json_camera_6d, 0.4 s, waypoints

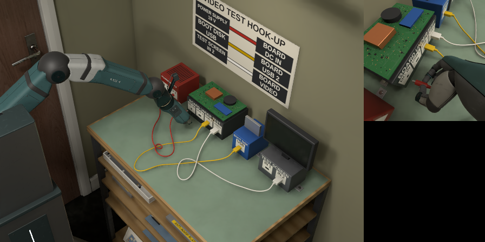R 2 -24 1965, 8 5 100, 63 77 -9, 1, tips 18 35 105, 19 57 108, 7 45 64. Base. Camera 1382, 0 -72 -70
{"arm": {"position": [0.002, -0.024, 1.965], "rotation": [0.776, -0.630, -0.028, 0.625, 0.775, -0.092], "gripper": 0.001, "thumb": [0.018, 0.035, 0.105], "index": [0.019, 0.057, 0.108], "middle": [0.007, 0.045, 0.064]}, "base": [0.000, 0.000, 0.000]}

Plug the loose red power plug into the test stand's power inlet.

{"arm": {"position": [0.002, -0.026, 1.964], "rotation": [0.839, -0.542, -0.051, 0.537, 0.839, -0.085], "gripper": 0.000, "thumb": [0.018, 0.037, 0.104], "index": [0.019, 0.054, 0.105], "middle": [0.007, 0.045, 0.063]}, "base": [0.000, 0.000, 0.000]}
